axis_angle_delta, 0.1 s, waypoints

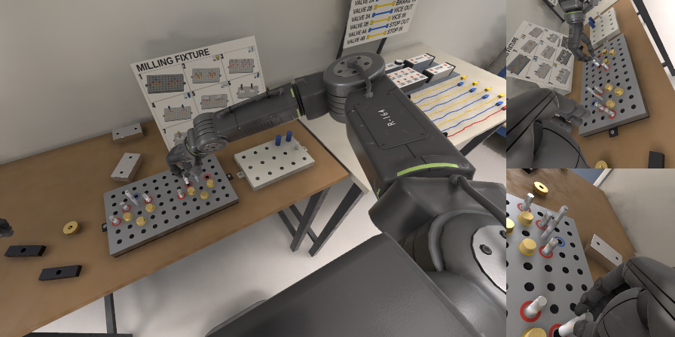R 537 -22 83, 3 4 -100, 67 74 4, 4, tips 13 31 104, 20 46 105, 5 48 105, -8 36 47, -18 35 43. L 429 337 210, 0 0 -100, -42 91 0, 81, tips 13 10 103, 18 -89 104, 3 -90 105, -11 -90 102, -24 -88 86. Base. Camera 121 -33 582, 54 -28 -79, -45 -89 0

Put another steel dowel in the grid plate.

right position: 0.0 -0.1 -0.6; rotation: -0.05 -0.97 -0.23 0.2; gripper: 0.0; thumb: 0.0 1.1 -0.4; index: -0.2 -0.6 -0.2; middle: -0.1 -0.7 -0.3; ring: 0.0 0.0 0.0; little: 0.0 0.0 0.0
left position: 0.0 0.1 0.0; rotation: -0.65 -0.05 0.76 0.5
base: 0.0 -0.1 0.0
